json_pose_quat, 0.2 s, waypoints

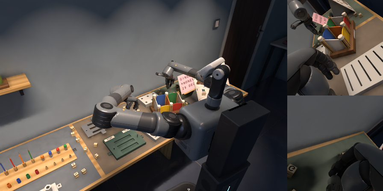R 742 -266 83, 1 0 -100, 56 -83 1, 15, tips 16 30 124, 25 60 125, 6 63 124, -13 41 58. L 502 199 164, 1 -2 -100, -35 93 -2, 45, tips 17 -16 123, 26 -77 125, 6 -77 125, -13 -40 67. Base. Camera -445 654 1012, 71 -41 -57, -48 -88 2
{"right": {"position": [0.742, -0.266, 0.083], "rotation": [0.004, 0.957, 0.290, 0.006], "gripper": 0.015, "thumb": [0.016, 0.030, 0.124], "index": [0.025, 0.060, 0.125], "middle": [0.006, 0.063, 0.124], "ring": [-0.013, 0.041, 0.058]}, "left": {"position": [0.502, 0.199, 0.164], "rotation": [0.004, -0.180, 0.984, -0.009], "gripper": 0.045, "thumb": [0.017, -0.016, 0.123], "index": [0.026, -0.077, 0.125], "middle": [0.006, -0.077, 0.125], "ring": [-0.013, -0.040, 0.067]}, "base": [0.000, 0.000, 0.000]}

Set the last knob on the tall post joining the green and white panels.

{"right": {"position": [0.716, -0.261, 0.108], "rotation": [-0.001, 0.933, 0.360, 0.001], "gripper": 0.000, "thumb": [0.021, 0.057, 0.114], "index": [0.024, 0.045, 0.119], "middle": [0.006, 0.051, 0.119], "ring": [-0.013, 0.042, 0.057]}, "left": {"rotation": [0.004, -0.180, 0.984, -0.008], "thumb": [0.017, -0.017, 0.124]}}
